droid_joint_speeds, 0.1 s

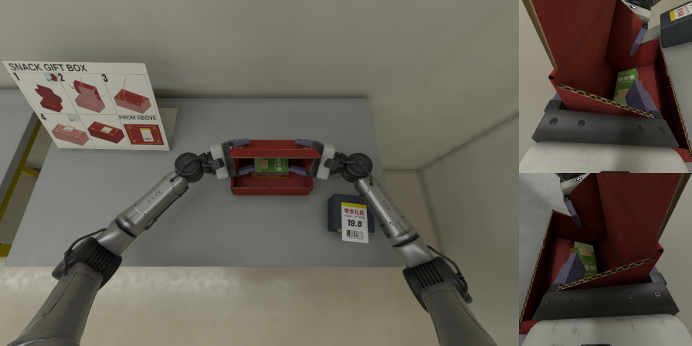R joints 17 30 -30 91 -64 48 -124, 510 -112 143, 28 96 -8, 75 -16 64, 74. L joints 25 29 -47 91 -58 34 -125, 510 36 144, 28 -96 -8, -76 -17 -63, 74. Torso joints 429. Head 0 69. Camera 216 0 752, 36 0 -93, 0 -100 0

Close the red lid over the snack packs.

[-0.02, -0.02, 0.02, 0.00, -0.01, -0.03, -0.06, 0.29, 0.01, -0.01, 0.01, -0.02, 0.00, 0.02, -0.05, 0.08, -0.001, 0.00, 0.00]
